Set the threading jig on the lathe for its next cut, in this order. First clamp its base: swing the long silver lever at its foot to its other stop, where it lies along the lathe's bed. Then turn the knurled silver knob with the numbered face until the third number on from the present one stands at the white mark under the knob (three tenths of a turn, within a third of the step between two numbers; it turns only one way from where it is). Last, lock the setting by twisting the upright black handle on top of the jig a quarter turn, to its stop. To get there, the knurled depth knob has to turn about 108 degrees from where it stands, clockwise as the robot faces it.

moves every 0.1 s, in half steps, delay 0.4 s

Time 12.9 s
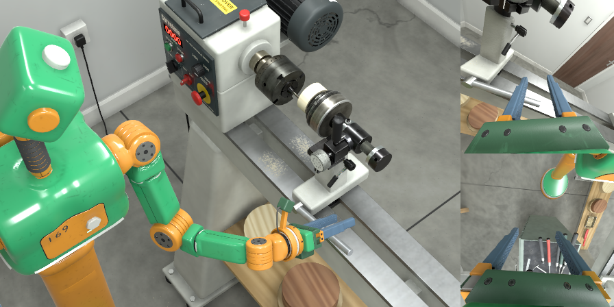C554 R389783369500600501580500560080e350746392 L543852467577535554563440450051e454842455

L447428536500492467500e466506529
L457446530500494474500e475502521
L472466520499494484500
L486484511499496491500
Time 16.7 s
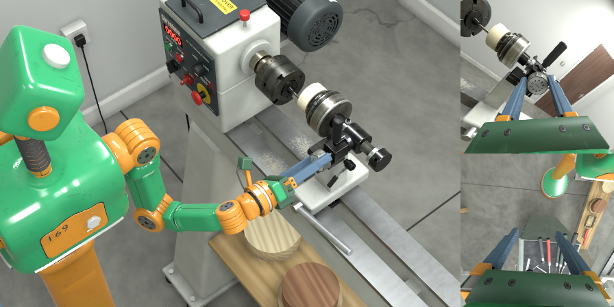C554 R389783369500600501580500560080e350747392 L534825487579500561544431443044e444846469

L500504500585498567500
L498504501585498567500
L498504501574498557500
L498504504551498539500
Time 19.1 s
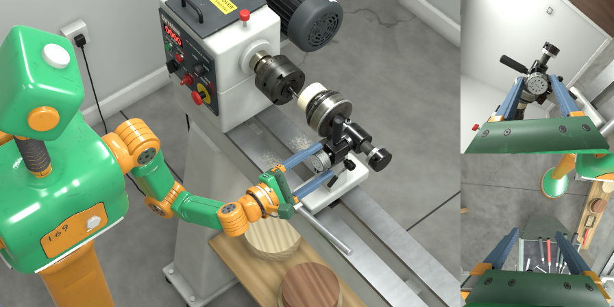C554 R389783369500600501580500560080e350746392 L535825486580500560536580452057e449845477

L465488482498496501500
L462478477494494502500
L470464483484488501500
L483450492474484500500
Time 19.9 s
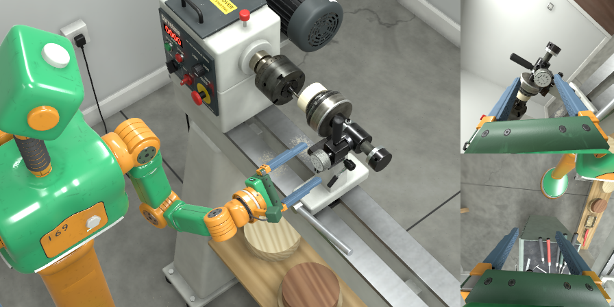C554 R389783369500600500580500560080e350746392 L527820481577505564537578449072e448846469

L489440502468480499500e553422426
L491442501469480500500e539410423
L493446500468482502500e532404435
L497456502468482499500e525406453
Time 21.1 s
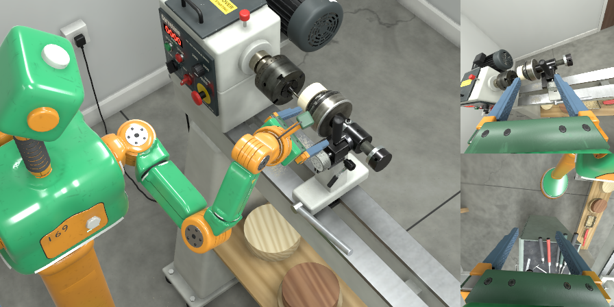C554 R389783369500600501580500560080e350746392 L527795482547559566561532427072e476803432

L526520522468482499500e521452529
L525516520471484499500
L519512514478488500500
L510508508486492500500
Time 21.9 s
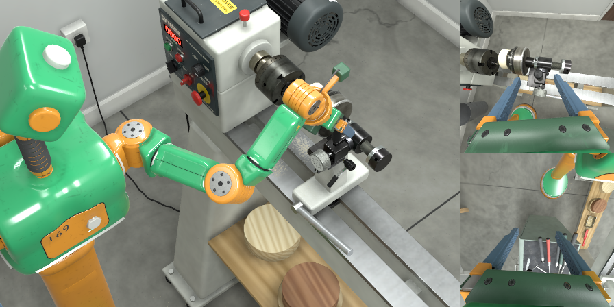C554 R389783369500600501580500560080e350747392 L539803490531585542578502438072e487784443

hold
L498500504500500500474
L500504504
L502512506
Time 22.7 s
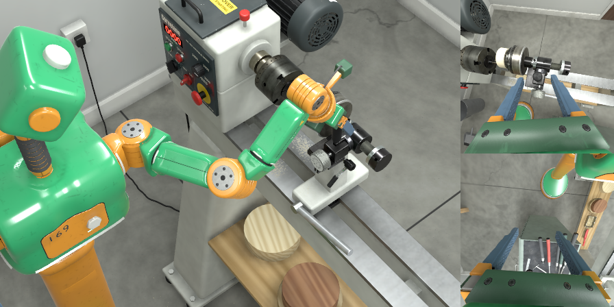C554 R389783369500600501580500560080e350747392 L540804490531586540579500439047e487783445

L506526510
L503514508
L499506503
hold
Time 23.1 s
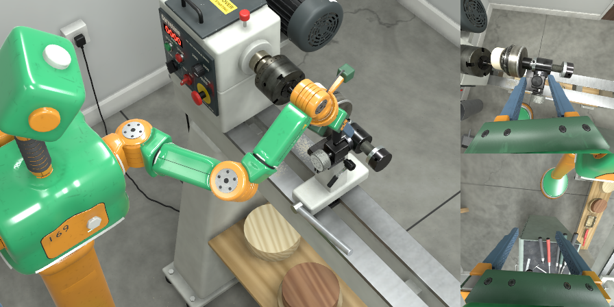C554 R389783369500600501580500560080e350747392 L542810493531586540579499439046e488787445

hold
L496498500500500500460
L496498500500500500460
L498498501500500500468
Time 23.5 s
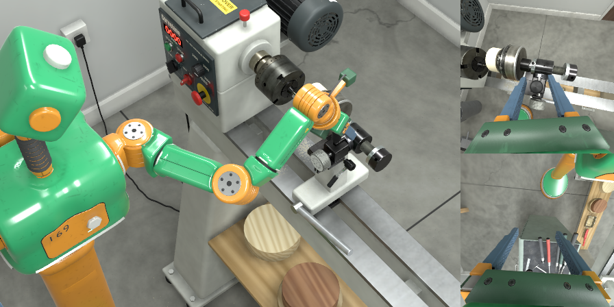C554 R389783369500600501580500560080e350747392 L543814494532586540579499439046e489789446

L498500501
L498500501500502500500
L498500501500506500500
L498500501503512501500
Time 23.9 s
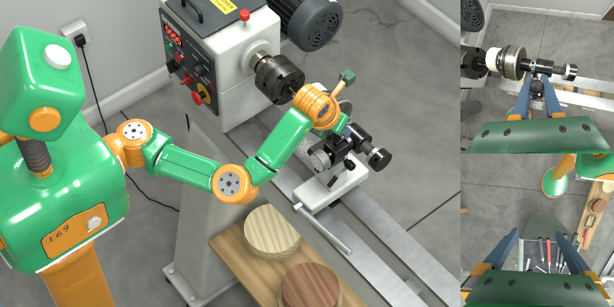C554 R389783369500600501580500560080e350747392 L543814494532586540579499439021e489789446

L500500500503522501500
L499500498501530502500
L501500497501534502500
L501500497501536502500
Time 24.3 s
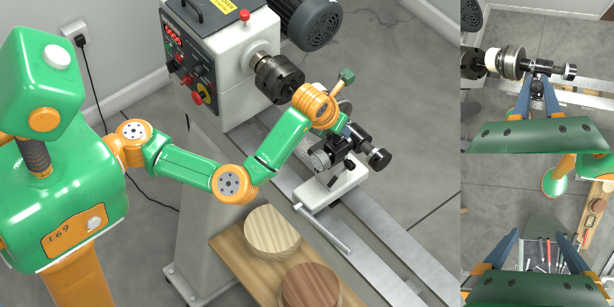C554 R389783369500600501580500560080e350747392 L543814494533586539578498438021e489789445

L500500496501536502500
L498500497502536503500
L498500497502536503500
L498500497502536503500
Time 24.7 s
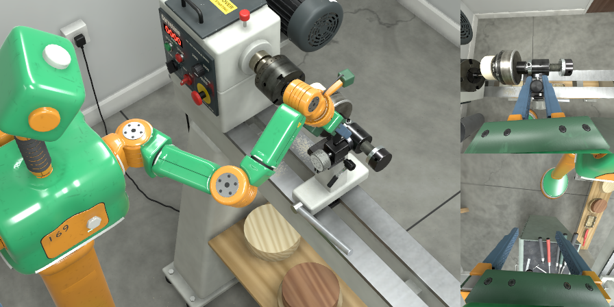C554 R389783369500600501580500560080e350747392 L544814494541585532565498424021e488789444

L498500497502536503500
L498500497502536503500
L497500495502536503500
L497500495504536502500
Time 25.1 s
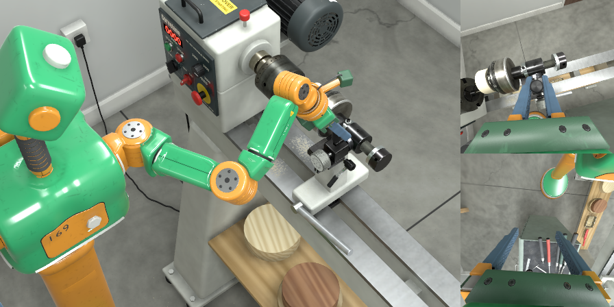C554 R389783369500600501580500560080e350747392 L544814493548585521542499409021e488787445

L495500496504536502500
L495500496504538502500e505480518
L495500496504536502500
L495500496504536502500e503478519
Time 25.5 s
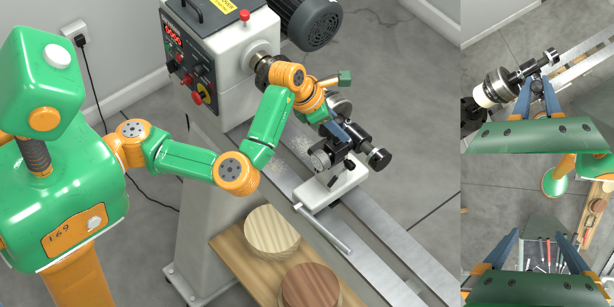C554 R389783369500600501580500560080e350747392 L545814492551585507516499401021e490784448

L495500496503536501500e501474521
L493500497503536501500e498474520
L493500497506538501500e499474524
L493500497506536501500e498474527
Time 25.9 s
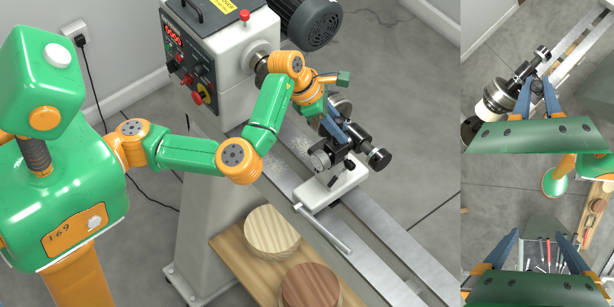C554 R389783369500600501580500560080e350747392 L545814491552585494489499401021e491780453

L493500497504536500500
L493500497504536500500e500484531
L493500497504536500500
L493500497504534500500e498484530
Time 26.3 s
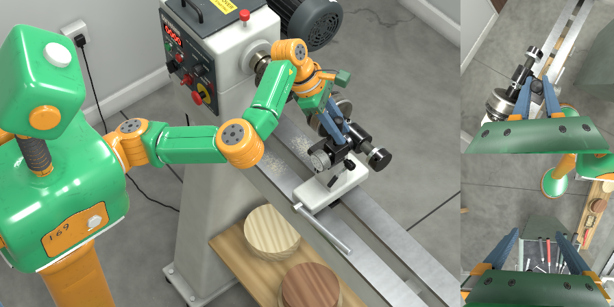C554 R390783369500600501580500560080e350746392 L544814490548586480462499407021e491774458

L493500497504526500500
L494500499503516498500
L496500500504508500500
L496500500
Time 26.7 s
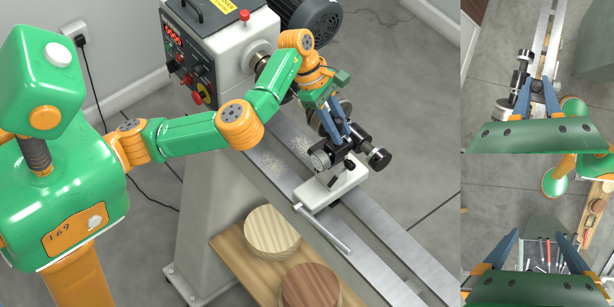C554 R389783369500600501580500560080e350747392 L544814489541586469439500421021e491770466

hold
hold
L496500500504502500513
hold
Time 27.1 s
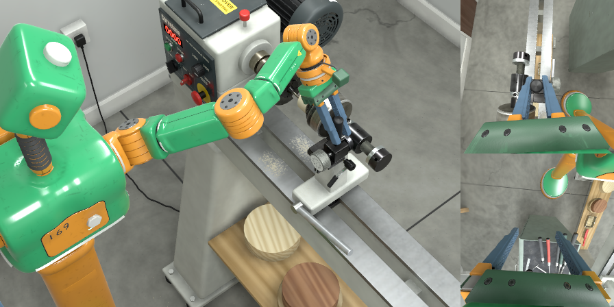C554 R389783369500600501580500560080e350746392 L543813488537585463429500429021e491768470

hold
hold
L493492504502500499540
L485480507500500500540e489480502
L470464512500500500526e477460505
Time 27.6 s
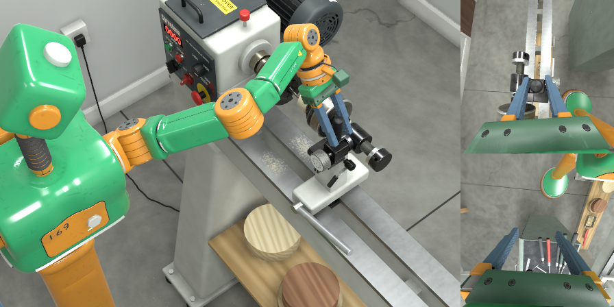C554 R389783369500600501580500560080e350746392 L543814488536586464429500430034e491768470

L448448514e466444503
L428446513e455436496
L411456509500500500500e449440487
L402470503e453454478
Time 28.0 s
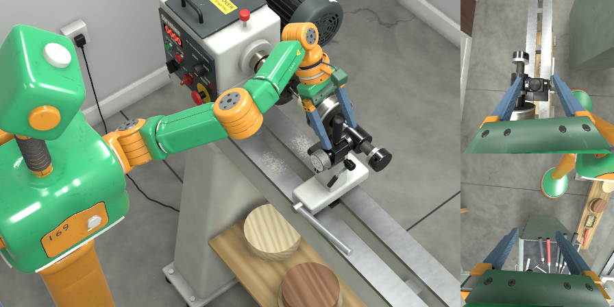C554 R390783369500600501580500560080e350746392 L542812489536586465429501430073e490767470

L399482498e452458476
L414492495e457466480
L436496496
L463498498
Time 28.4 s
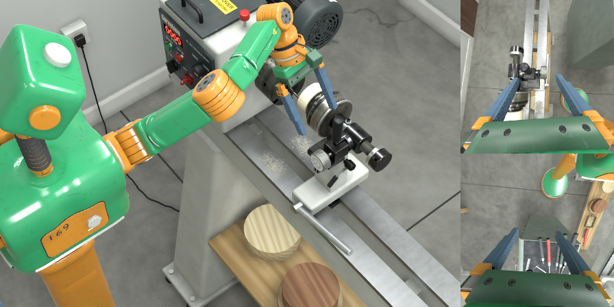C554 R389783369499600501580500560080e350746392 L529801492538586465429502430080e481754469

L484500501
hold
hold
hold
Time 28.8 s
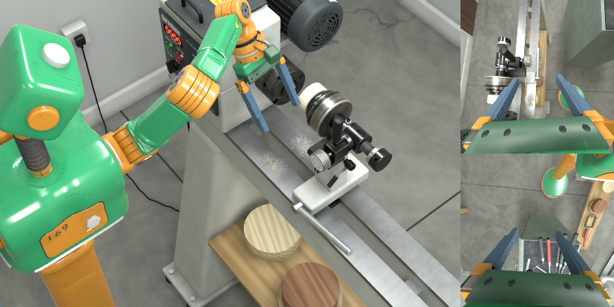C554 R389783369499600501580500560080e350746392 L511799491538586465429503430080e472747465

hold
hold
L496500498
hold
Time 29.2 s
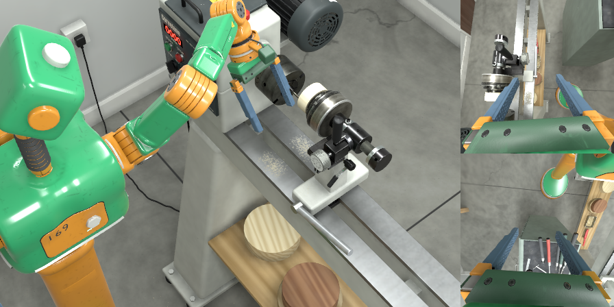C554 R389783369500600501580500560080e350746392 L509799491537586465429502430080e471746464

hold
L497498502
hold
hold
hold
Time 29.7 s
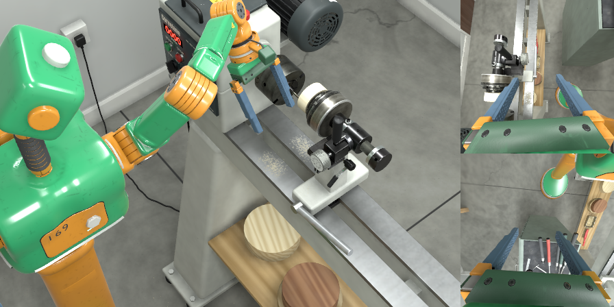C554 R389783369500600501580500560080e350746392 L509799491536586465429502430080e471746464

hold
hold
hold
hold
hold
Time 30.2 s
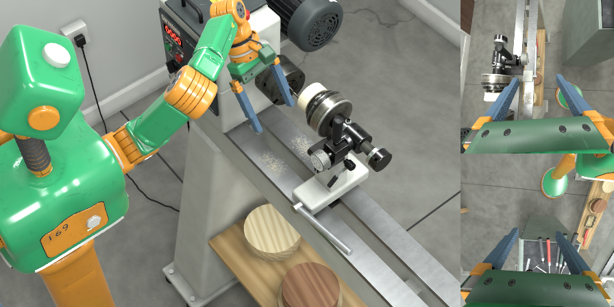C554 R389783369500600501580500560080e350746392 L509799491536586465429502430080e471746464

hold
hold
hold
hold
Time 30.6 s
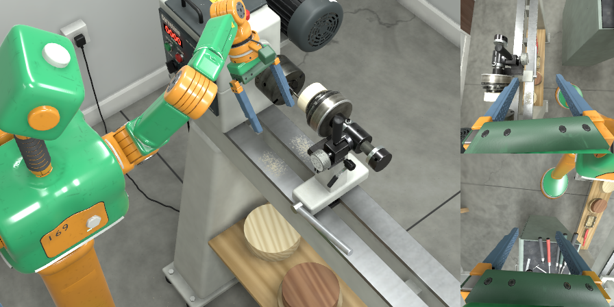C554 R389783369500600501580500560080e350746392 L509799491536586465429502430080e471746464

done
